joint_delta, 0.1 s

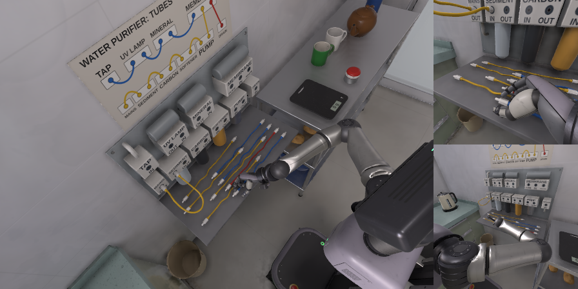R joints 71 50 92 122 36 41 -73, 471 45 836, 0 71 -71, 100 0 0, 12, tips 13 22 104, 13 57 105, 6 37 62, -8 34 56. Torso joints 672. Base. Camera 211 270 1786, 43 -31 -85, -75 -65 -15

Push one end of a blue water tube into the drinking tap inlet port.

R498499496484502486493500t500500501i500500500m500500499r500500501 B500500500
